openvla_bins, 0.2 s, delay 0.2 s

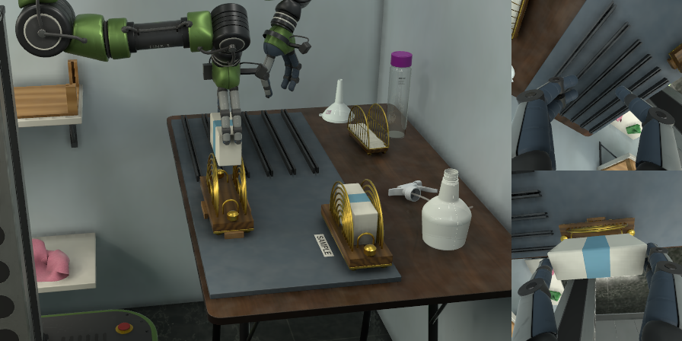R -61 -98 1781, 0 90 43, 18 42 -89, 126, tips 0 -75 146, 12 74 147, -12 74 146. L 56 -203 2074, -1 91 42, -66 32 -68, 55, tips 0 37 145, 12 -35 146, -12 -35 146. Base. Camera 888, 1 -90 -43

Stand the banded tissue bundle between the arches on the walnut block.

128 138 133 128 128 128 236 128 128 128 128 128 128 128 128 128 128 128 128 128 128 128 111 128 128 128 128 128 128 128 128 128 128 128 128
